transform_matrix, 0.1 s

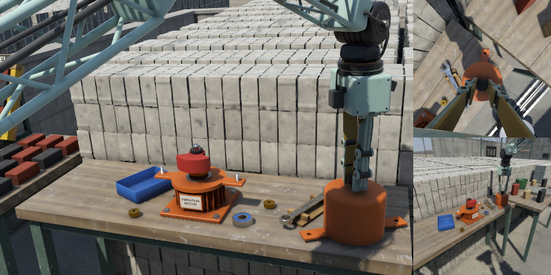R 973 -460 943, 0 0 -100, -87 -49 0, 32. Camera -12 -505 1402, 87 35 -34, 35 -93 -7
matrix: 0.493 -0.870 -0.002 0.973 -0.870 -0.493 -0.002 -0.460 0.001 0.002 -1.000 0.943; gripper: 0.032

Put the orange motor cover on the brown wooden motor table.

matrix: 0.493 -0.870 -0.001 0.973 -0.870 -0.493 -0.004 -0.458 0.003 0.003 -1.000 0.935; gripper: 0.052
